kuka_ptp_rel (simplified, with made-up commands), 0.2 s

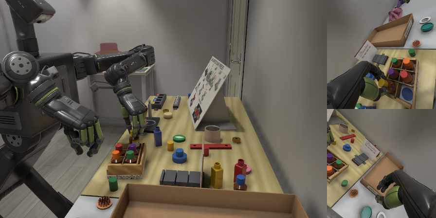R joints 90 81 -67 134 -97 78 -139, 380 -268 1023, -1 0 -100, 97 25 0, 12, tips 15 33 125, 23 60 125, 6 60 126, -10 40 66, -21 39 60. L joints 97 38 -97 135 55 -70 74, 373 38 932, 2 -2 -100, -86 51 -2, 16, tips 15 -32 124, 24 -62 126, 6 -63 125, -10 -43 56, -22 -42 51. Torso joints 367. Base. Camera 711 -730 1306, -26 91 -33, 96 27 -3

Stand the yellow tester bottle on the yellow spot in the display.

R: PTP_REL {A1 -0.08, A2 0.03, A3 -0.06, A4 0.07, A5 -0.11, A6 -0.10, A7 0.05}
L: PTP_REL {A1 -2.36, A2 -0.23, A3 -1.94, A4 -0.08, A5 -4.06, A6 0.63, A7 1.08}
L: GRIP(0.9)
